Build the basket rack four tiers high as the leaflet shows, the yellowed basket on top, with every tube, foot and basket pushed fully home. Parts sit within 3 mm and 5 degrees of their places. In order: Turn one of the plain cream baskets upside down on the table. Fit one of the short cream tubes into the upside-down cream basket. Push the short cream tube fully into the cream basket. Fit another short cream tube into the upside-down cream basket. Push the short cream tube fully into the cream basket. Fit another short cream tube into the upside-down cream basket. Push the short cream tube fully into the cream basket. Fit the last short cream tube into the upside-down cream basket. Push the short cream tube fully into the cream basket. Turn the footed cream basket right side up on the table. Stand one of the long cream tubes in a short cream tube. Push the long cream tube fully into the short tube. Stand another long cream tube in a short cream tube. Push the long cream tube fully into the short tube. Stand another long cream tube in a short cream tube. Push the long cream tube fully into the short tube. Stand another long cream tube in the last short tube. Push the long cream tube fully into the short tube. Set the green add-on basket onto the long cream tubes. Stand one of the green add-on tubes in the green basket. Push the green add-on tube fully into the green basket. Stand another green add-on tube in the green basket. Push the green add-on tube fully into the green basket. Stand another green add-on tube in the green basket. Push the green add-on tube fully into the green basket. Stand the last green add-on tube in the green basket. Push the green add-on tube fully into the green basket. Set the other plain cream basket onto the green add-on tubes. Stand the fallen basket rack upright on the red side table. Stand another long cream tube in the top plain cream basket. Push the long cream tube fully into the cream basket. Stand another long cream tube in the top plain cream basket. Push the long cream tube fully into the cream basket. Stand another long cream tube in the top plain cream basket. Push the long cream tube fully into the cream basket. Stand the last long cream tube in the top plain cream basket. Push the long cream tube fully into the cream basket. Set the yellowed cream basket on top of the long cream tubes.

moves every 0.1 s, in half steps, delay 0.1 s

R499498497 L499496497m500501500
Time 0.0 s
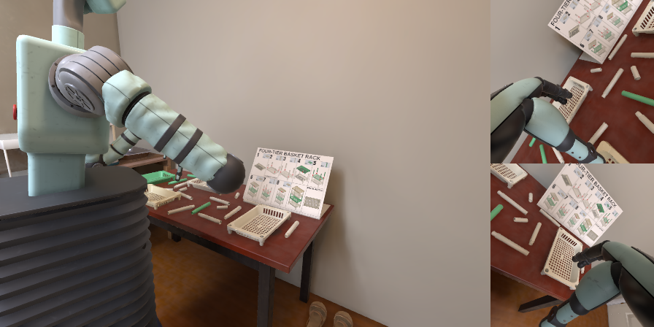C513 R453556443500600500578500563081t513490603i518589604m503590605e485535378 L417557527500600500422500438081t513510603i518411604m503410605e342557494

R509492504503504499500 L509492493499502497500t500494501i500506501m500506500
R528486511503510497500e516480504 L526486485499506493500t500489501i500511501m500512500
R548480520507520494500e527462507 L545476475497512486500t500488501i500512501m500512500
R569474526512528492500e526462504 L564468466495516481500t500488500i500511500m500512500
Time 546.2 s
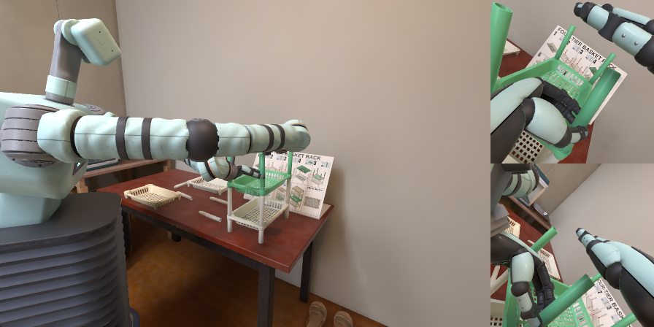C513 R510546453478588542460453578025t547587562i522620582m504629586e470515377 L512558451596529504508486401012t511476604i519451605m504452605e424536481

R494516500 L496498488525500502500
R494512500 L497500492517500501500
R494506500 L497500497509500499500
R494502500
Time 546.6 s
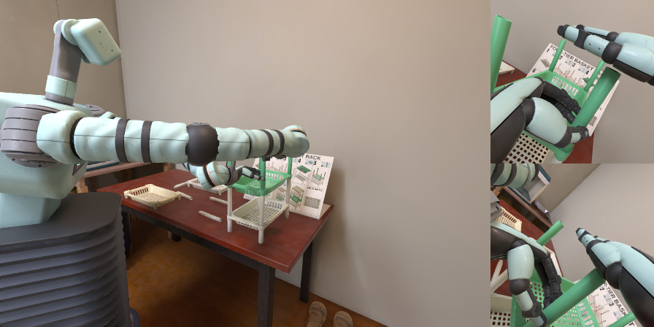C513 R510550453479588542460453579025t547587562i522620582m504629586e470518377 L512558449595529508508503400012t511476604i519451605m504452605e425536475

hold
hold
hold
L497500501
L497502501
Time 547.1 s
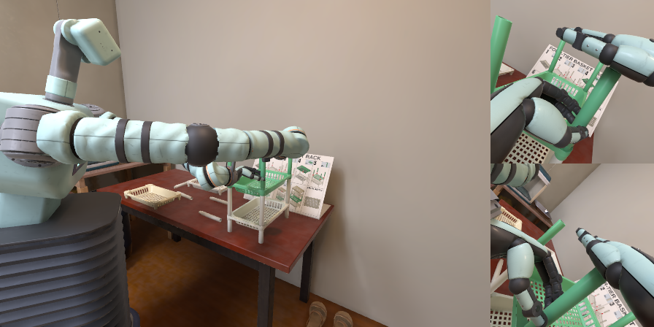C513 R510550453479588542460453579025t547587562i522620582m504629586e470518377 L512558448595529508508503400012t511476604i519451605m504452605e425536475

L497502501
R496496500 L497504503
hold
hold
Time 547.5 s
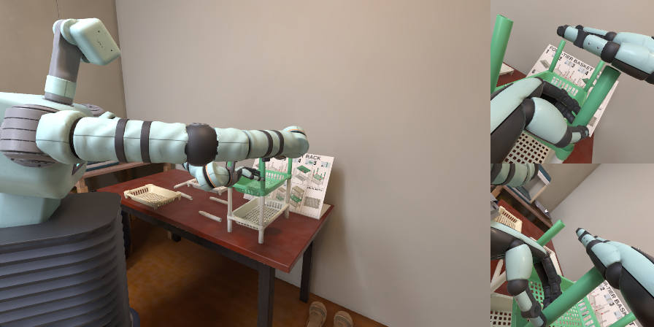C513 R510550453479588542460453579025t547587562i522620582m504629586e470518377 L512559448595529508508503400012t512475604i520450605m504451605e424536474

hold
R496468500 L499486502497500501500
R496444500 L498472504493500501500
R494456500 L497472507485500500500
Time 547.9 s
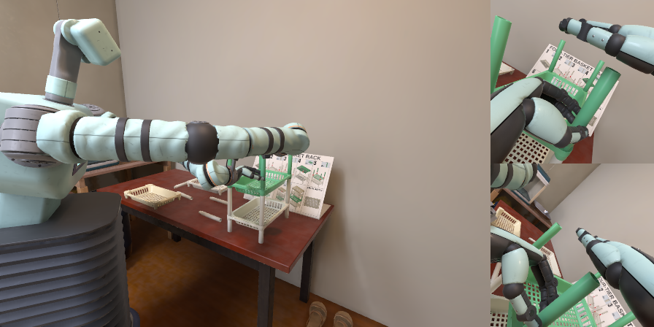C513 R510546453479588542460453579025t547587562i522620582m504629586e470517377 L512557449595530508508502400012t511475604i519450605m504451605e425536475

L494482508478500500500
L494490508474500500500t501486496
L496496509470500500500
L497498512470500500500
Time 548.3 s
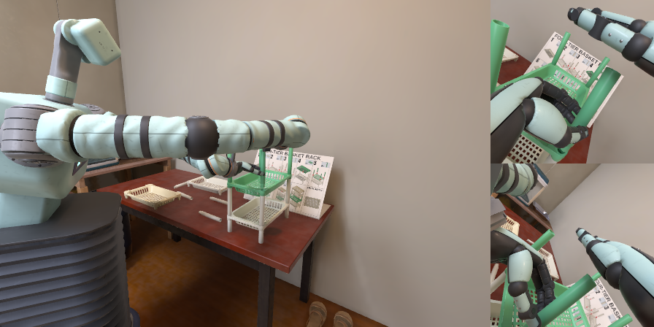C513 R510543453479588542460453579025t547587562i522620582m504629586e470514376 L512555450595531503508485402012t511476604i519450605m504451605e425535479

L495498511474500500500
L496496509480500501500
R494496500 L496496505487500501500
L497496503494500500500
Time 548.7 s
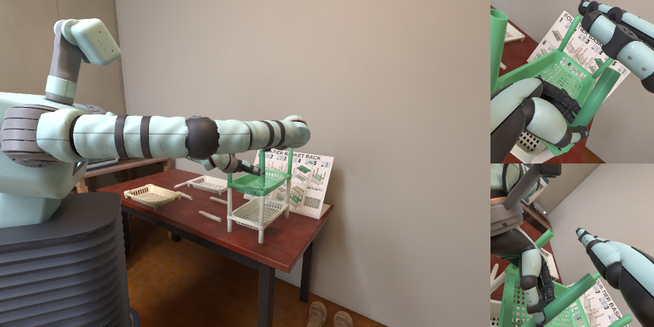C513 R510543453479588542460453579025t547587562i522620582m504629586e470514376 L512555452595531497508467406012t512476604i519450605m504451605e424536484

L497498501498500499500
L497498501
hold
hold
L497502503499500497500
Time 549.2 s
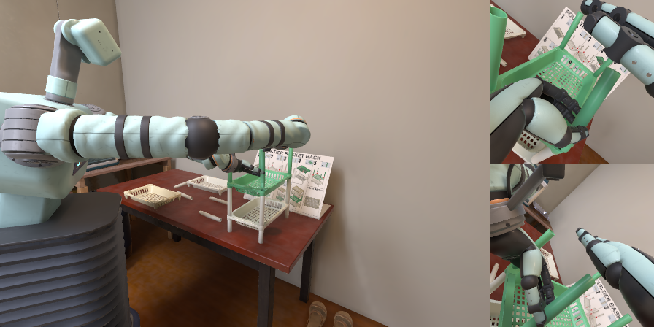C513 R510543453479588542460453579025t547587562i522620582m504629586e470514376 L512555452595531497508465407012t512476604i519450605m504451605e424536485

L497510503500498494500
L497512503
L497508503
L496502505
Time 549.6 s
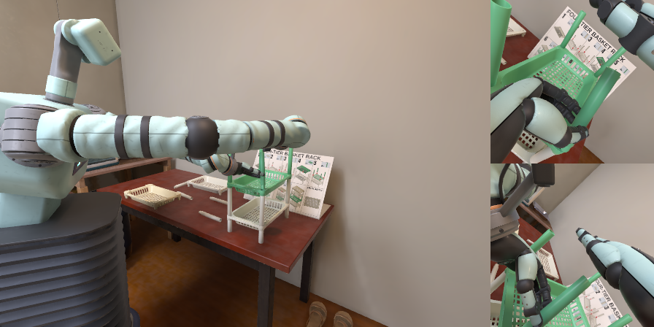C513 R510543453479588542460453579025t547587562i522620582m504629586e470514376 L512557452596529497508465406012t512476604i519450605m504451605e424537484

L497500507
L497498507
L495498507502500501500
R494502500 L496496498514500502500
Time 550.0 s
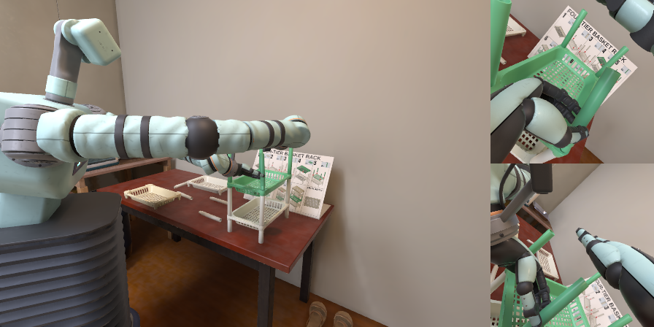C513 R510543453479588542460453579025t547587562i522620582m504629586e470514376 L512558453596529497508465406012t512476604i519450605m504451605e424537485

R494510500 L498494490527500503500
R494516500 L499494487532500502500
R495518502 L497494486532500502500
R495518502 L496496488530500501500
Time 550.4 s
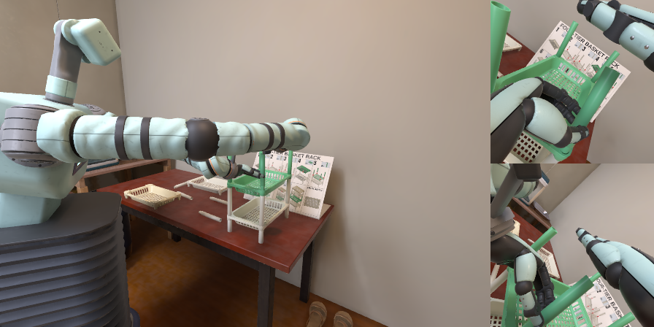C513 R510545453479588542460453579025t547587562i522620582m504629586e470515376 L512558452595531502508482402012t512476604i519450605m504452605e424537481

R493518501 L498498488528500501500
R493512501 L497500492517500501500
R494506500 L495500496508500501500
L496500498
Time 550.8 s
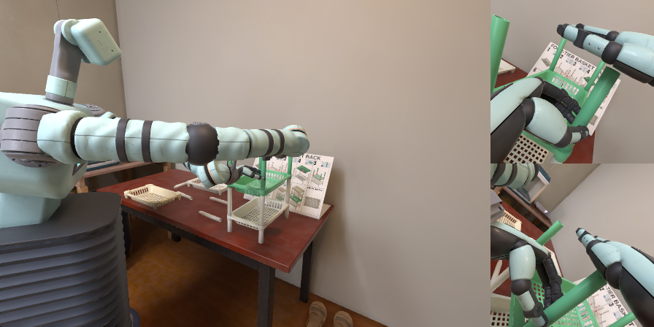C513 R510549453479588542460453579025t547587562i522620582m504629586e470518377 L513558449595531508508501400012t512476604i519450605m504452605e425536475

hold
hold
R494504500
R493510501
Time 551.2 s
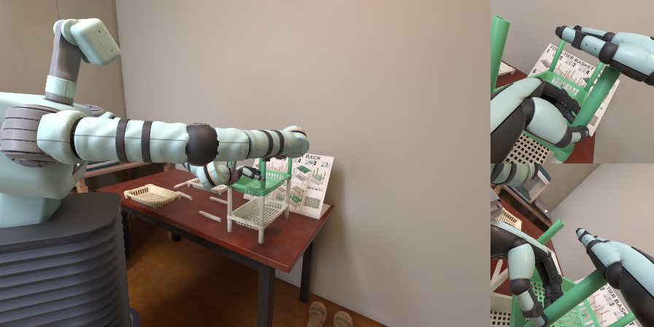C513 R510550453479588542460453579025t547587562i522620582m504629586e470518377 L512558449595531509508503400012t512476604i519450605m504452605e425536475

R493510501
R496508500
R496508500 L497500501
R496510500502500501500 L499502502
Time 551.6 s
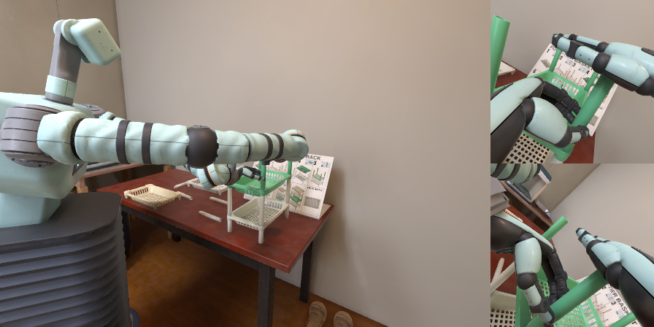C513 R510553453479588542460453579025t547587562i522620582m504629586e470519378 L512558449595531509508503400012t512476604i519450605m504452605e425536475

R498512499 L501506503
R500518500 L501508503
R499522502 L501512503
R499524502501500503500 L503512503
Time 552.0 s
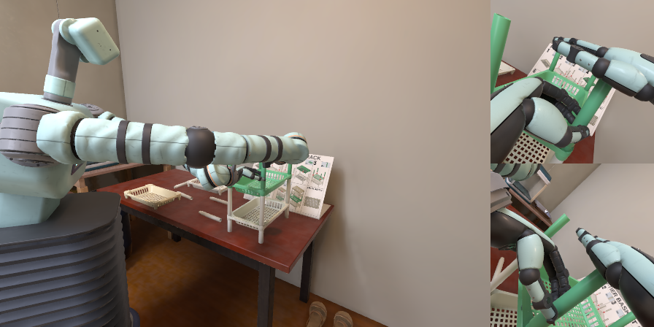C513 R510554453479588543460452578025t547587562i522620582m504629586e469520381 L513559449595531509508503400012t513476604i520450605m504452605e424536474

R498520499 L501506503
R497522501 L503506503
R499524502
R499524502 Lt498485495i499505499
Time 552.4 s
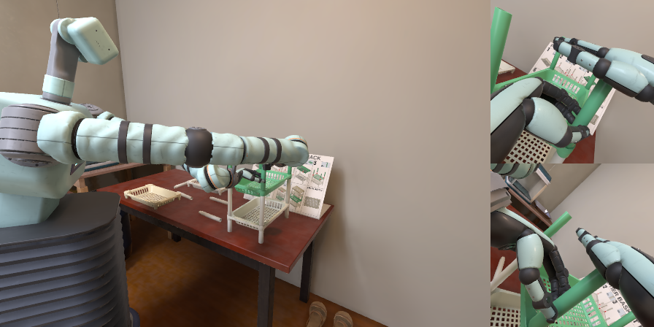C513 R510556453479588543460452578025t547587562i522620582m504629586e468521386 L513561449595530509508503400012t513476604i520451605m504452604e424537473

R496526498
R493524497
R502526496
R510524496
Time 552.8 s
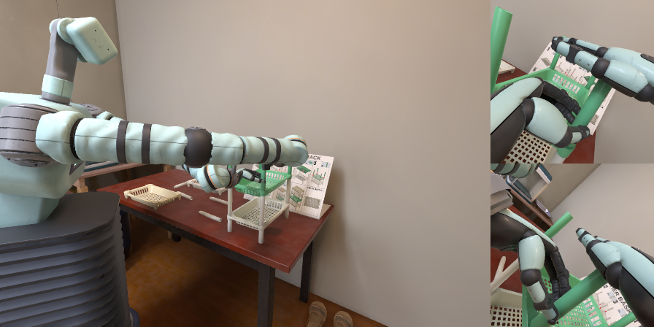C513 R510556453479588542460453579025t547587562i522620582m504629586e469521383 L513561449595530509508503400012t513476604i519451605m504452604e424537473

R506522500e485512552 L505504504
R500522504e483514547
Re488514530
hold
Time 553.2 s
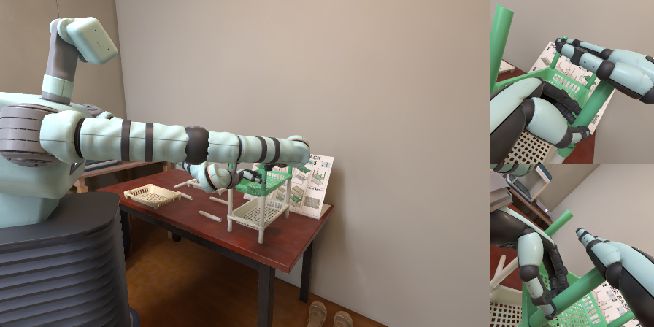C513 R511556453479588543460452578025t547587562i522620582m504629586e466521393 L513561449595530509508503400012t513477604i519451605m504453604e424537472

R496522500
hold
hold
L501500503t497484496i500503499m501507497
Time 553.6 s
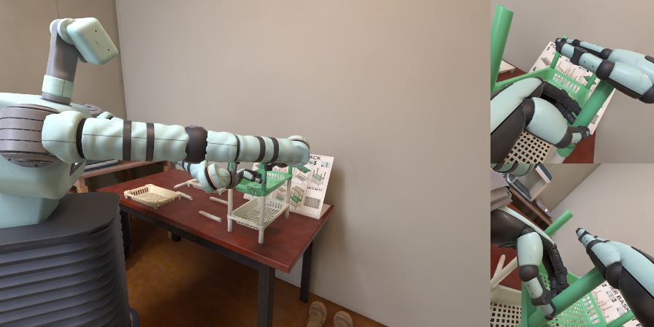C513 R512556453479588543460452578025t547587562i522620582m504629586e465521394 L513561449595530509508503400012t513477604i519451605m504453604e424537472

hold
L503502503
hold
Lt497484495m499506498
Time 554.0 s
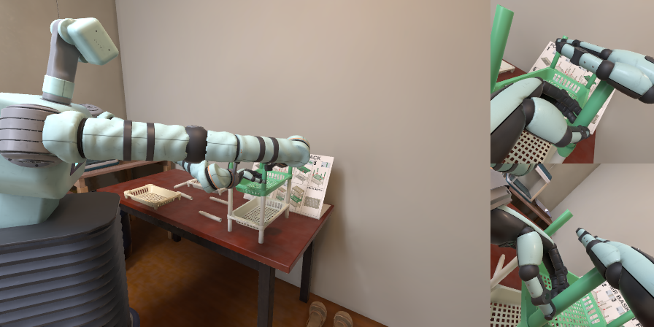C513 R512556453479588543460452578025t547587562i522620582m504629586e465521395 L513561449595531509508502400012t512477605i520451605m506452604e424537472

L501500503
hold
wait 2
Lt498484495i499504498m499507496
R496516498e512510466 Lt499491498i500502499m499504498
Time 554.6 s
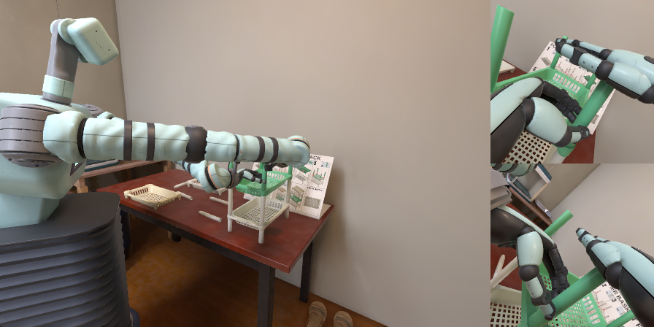C513 R512556453479588543460452578025t547587562i522620582m504629586e465521395 L513561449595531509508502400012t512476605i520451605m506452605e424537472

R495498496502500505500e523504429 Lt500499500i500501500m500501500
R495478481 Lt500501500i500499500m500499500
R498456458505500509500 Lt499501499i500498500m500498500
R496442438507500509500 Lt499501499i500497500m500497500
